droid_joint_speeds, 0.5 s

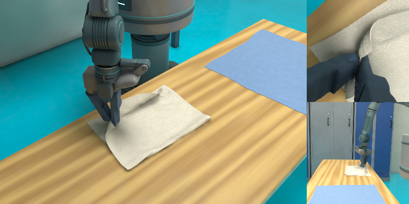R joints -39 68 95 1 16 2, 460 344 25, 2 2 -100, -59 81 1, 2. Torso joints 31. Camera 819 874 585, -54 -56 -62, -72 69 0

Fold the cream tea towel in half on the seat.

[0.05, 0.01, -0.01, 0.04, 0.03, -0.19, 0.99, 0.000]
